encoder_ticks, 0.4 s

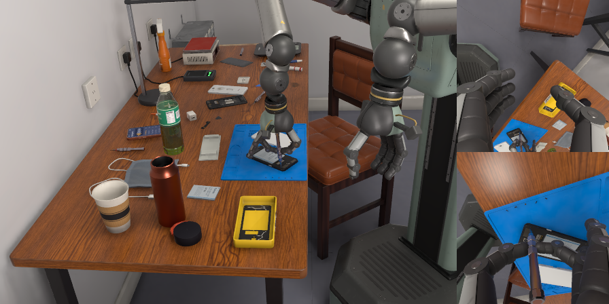R joints 116 15 -129 109 -56 18 -136, 464 -99 60, -7 -7 -100, 71 -71 0, 5, tips 0 -13 129, 23 81 144, 0 10 131, -23 81 144. L joints 139 55 -126 125 -76 15 -26, 472 292 216, 18 0 -98, 98 -1 18, 52, tips 0 36 145, 23 -34 146, 0 -34 146, -23 -34 146. Torso joints 629. Base. Camera 1056 971 770, -33 -80 -49, -90 42 -8
3372,2218,575,3291,1412,2253,502,5,0,-13,129,23,81,144,0,10,131,-23,81,144,3631,2676,614,3473,1188,2219,1755,52,0,36,145,23,-34,146,0,-34,146,-23,-34,146,629,0,0,2048

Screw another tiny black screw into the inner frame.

3312,2302,652,3298,1363,2226,1081,0,0,9,112,23,82,144,0,-23,100,-23,82,144,3631,2676,614,3473,1188,2219,1755,52,0,36,145,23,-34,146,0,-34,147,-23,-34,147,629,0,0,2048
